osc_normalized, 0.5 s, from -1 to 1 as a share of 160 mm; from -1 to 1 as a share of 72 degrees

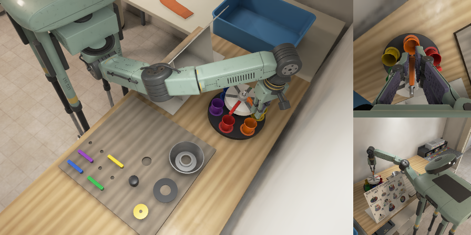R 784 278 1048, 1 -1 -100, -33 -94 1, 11. Base. Camera 958 -302 1826, -37 37 -85, 67 74 4

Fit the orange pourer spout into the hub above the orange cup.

[-0.010, 0.009, -0.019, 0.003, 0.001, -0.001, 0.89, 0.000, 0.000, 0.000]
